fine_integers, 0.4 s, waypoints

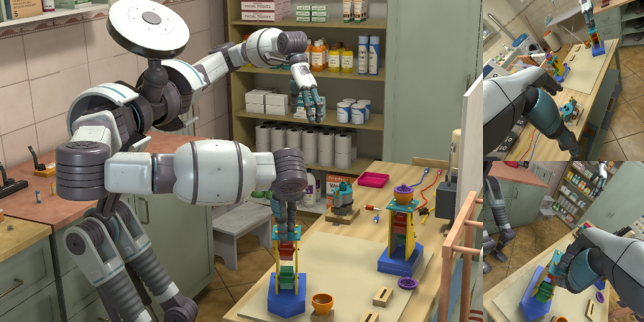R 622 -286 1073, -5 10 -99, -23 97 11, 13, tips 21 40 153, 30 73 155, 6 74 154. L 470 362 1195, 0 0 -100, -72 70 -1, 119, tips 22 14 152, 30 -130 154, 6 -130 154. Camera 1132 -1714 1784, -38 87 -33, 92 38 -4
62247,-28583,107307,3611,-30792,-1617,1331,2146,3965,15339,3029,7300,15487,590,7373,15415,46980,36182,119458,-12204,28912,-66,11900,2150,1358,15193,2991,-12963,15359,582,-13017,15446

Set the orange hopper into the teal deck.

62447,-28334,110359,3614,-30795,-1618,4698,2138,2186,15341,3032,9153,15493,588,9162,15516,46982,36170,119449,-12202,28913,-67,11900,2150,1358,15193,2991,-12963,15359,582,-13017,15446
